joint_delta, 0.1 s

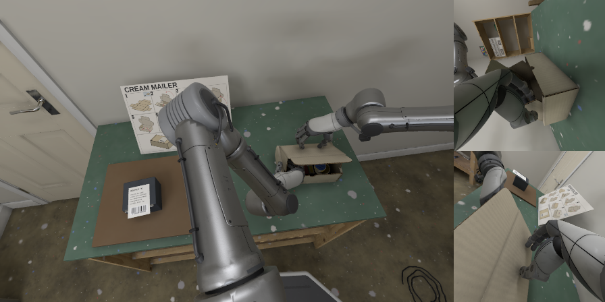R joints 77 48 -86 104 89 -37 -10, 628 -38 130, 1 0 -100, 20 98 0, 46, tips 14 20 134, 25 81 136, 7 82 135, -11 82 131. L joints 95 36 -131 129 151 69 -114, 569 59 104, 89 -6 -45, 4 100 -6, 18, tips 15 -29 134, 25 -62 135, 6 -62 134, -11 -62 131. Torso joints 797. Base. Camera 184 251 823, 54 3 -84, -4 -100 -6

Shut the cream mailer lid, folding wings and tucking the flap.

R499500500501499502501501t500500500i500500500m500500500r500500500 L492532527540510501457521t498509500i500486500m500485501r500487500 B500500500
